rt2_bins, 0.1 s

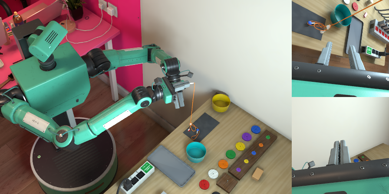R 579 435 1208, 21 98 -3, 98 -21 1, 2. L 490 484 932, 70 -23 -68, 22 -84 50, 38. Camera 1368 -279 2396, -54 34 -77, 56 83 -2

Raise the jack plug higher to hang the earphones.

0 129 128 147 131 126 127 255 128 127 127 134 121 118 160
